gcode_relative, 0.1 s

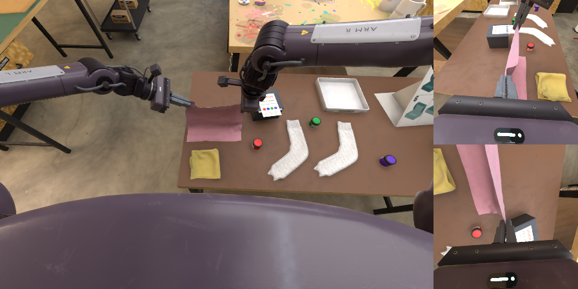R 531 -74 158, 31 5 -95, 95 -1 31, 2. L 534 134 153, 15 -78 -61, -99 -12 -10, 2. Base. Camera 119 5 657, 45 2 -89, 5 -100 0

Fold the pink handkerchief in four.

T1 G91 G1 X6.6 Y-0.6 Z-5.9 A0.0 B0.0 C0.0 S0.2
T2 G91 G1 X7.2 Y-0.8 Z-6.4 A0.0 B0.0 C0.0 S0.0
